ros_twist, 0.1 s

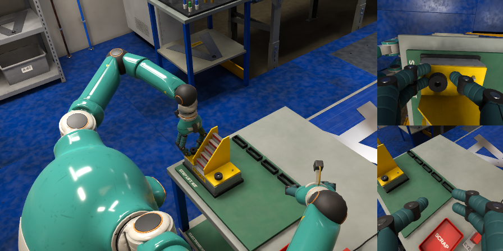R 470 -306 257, 49 59 -64, 77 -64 1, 34, tips 0 -26 145, 12 25 146, -12 26 146. L 407 161 88, 1 -1 -100, 100 -1 1, 28, tips 0 23 146, 12 -21 146, -12 -23 147. Base. Camera -90 -722 1038, 37 67 -64, 84 -54 -8

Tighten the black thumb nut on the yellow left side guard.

right_twist: {linear: {x: 0.000, y: 0.000, z: 0.000}, angular: {x: 0.00, y: 0.00, z: 0.00}}
right_gripper: {position: 0.034}
right_thumb: {thumb_x: 0.000, thumb_y: 0.000, thumb_z: 0.000}
right_index: {index_x: 0.000, index_y: 0.000, index_z: 0.000}
right_middle: {middle_x: 0.000, middle_y: 0.000, middle_z: 0.000}
left_twist: {linear: {x: -0.042, y: 0.019, z: 0.001}, angular: {x: 0.00, y: 0.00, z: 0.00}}
left_gripper: {position: 0.027}
left_thumb: {thumb_x: 0.000, thumb_y: 0.000, thumb_z: 0.000}
left_index: {index_x: 0.000, index_y: 0.000, index_z: 0.000}
left_middle: {middle_x: 0.000, middle_y: 0.000, middle_z: 0.000}
cmd_vel: {linear: {x: 0.000, y: 0.000}, angular: {z: 0.00}}
